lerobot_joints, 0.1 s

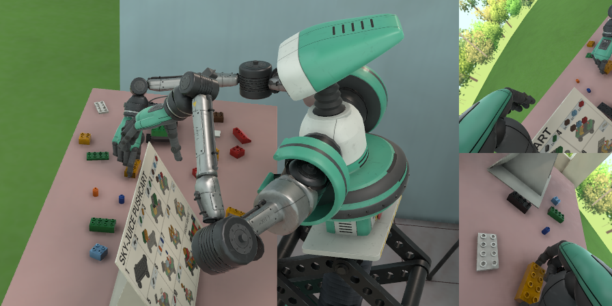R joints 93 16 -82 50 114 -74 -76, 620 -23 20, 0 0 -100, -22 98 0, 40, tips 15 9 124, 15 85 125, 6 44 74, -10 40 66, -21 39 59. L joints 119 81 -59 130 93 -98 48, 416 269 322, 0 0 -100, -100 0 0, 96, tips 15 12 123, 21 -106 124, 4 -106 125, -12 -107 122, -28 -104 102. Torso joints 139. Base. Camera -177 1485 1251, 27 -78 -57, -92 -38 8
{"right_j1.pos": 93.3, "right_j2.pos": 16.5, "right_j3.pos": -82.4, "right_j4.pos": 50.1, "right_j5.pos": 114.0, "right_j6.pos": -74.3, "right_j7.pos": -75.7, "right_grip.pos": 42, "right_thumb_x.pos": 14.9, "right_thumb_y.pos": 8.9, "right_thumb_z.pos": 124.1, "right_index_x.pos": 15.0, "right_index_y.pos": 84.5, "right_index_z.pos": 125.2, "right_middle_x.pos": 6.4, "right_middle_y.pos": 43.8, "right_middle_z.pos": 73.7, "right_ring_x.pos": -9.6, "right_ring_y.pos": 40.1, "right_ring_z.pos": 65.7, "right_little_x.pos": -21.1, "right_little_y.pos": 39.0, "right_little_z.pos": 59.3, "left_j1.pos": 119.2, "left_j2.pos": 81.3, "left_j3.pos": -59.0, "left_j4.pos": 130.2, "left_j5.pos": 92.5, "left_j6.pos": -98.3, "left_j7.pos": 48.1, "left_grip.pos": 100, "left_thumb_x.pos": 15.1, "left_thumb_y.pos": 12.0, "left_thumb_z.pos": 123.1, "left_index_x.pos": 21.1, "left_index_y.pos": -105.7, "left_index_z.pos": 124.2, "left_middle_x.pos": 4.0, "left_middle_y.pos": -106.2, "left_middle_z.pos": 125.3, "left_ring_x.pos": -12.5, "left_ring_y.pos": -106.9, "left_ring_z.pos": 121.5, "left_little_x.pos": -28.1, "left_little_y.pos": -104.4, "left_little_z.pos": 102.2, "t1.pos": 139.2, "forward.pos": 0.0, "left.pos": 0.0, "turn_left.pos": 0.0}

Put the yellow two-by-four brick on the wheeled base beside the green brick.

{"right_j1.pos": 93.3, "right_j2.pos": 16.5, "right_j3.pos": -82.4, "right_j4.pos": 50.0, "right_j5.pos": 114.0, "right_j6.pos": -74.3, "right_j7.pos": -75.7, "right_grip.pos": 25, "right_thumb_x.pos": 15.9, "right_thumb_y.pos": 24.9, "right_thumb_z.pos": 123.1, "right_index_x.pos": 16.0, "right_index_y.pos": 69.5, "right_index_z.pos": 124.2, "right_middle_x.pos": 6.4, "right_middle_y.pos": 43.8, "right_middle_z.pos": 70.8, "right_ring_x.pos": -9.6, "right_ring_y.pos": 40.1, "right_ring_z.pos": 62.9, "right_little_x.pos": -21.0, "right_little_y.pos": 38.9, "right_little_z.pos": 56.5, "left_j1.pos": 119.2, "left_j2.pos": 81.3, "left_j3.pos": -59.0, "left_j4.pos": 130.2, "left_j5.pos": 92.5, "left_j6.pos": -98.3, "left_j7.pos": 48.1, "left_grip.pos": 100, "left_thumb_x.pos": 15.1, "left_thumb_y.pos": 12.0, "left_thumb_z.pos": 123.1, "left_index_x.pos": 21.1, "left_index_y.pos": -105.7, "left_index_z.pos": 124.2, "left_middle_x.pos": 4.0, "left_middle_y.pos": -106.2, "left_middle_z.pos": 125.3, "left_ring_x.pos": -12.5, "left_ring_y.pos": -106.9, "left_ring_z.pos": 121.5, "left_little_x.pos": -28.1, "left_little_y.pos": -104.4, "left_little_z.pos": 102.2, "t1.pos": 139.2, "forward.pos": 0.0, "left.pos": 0.0, "turn_left.pos": 0.0}
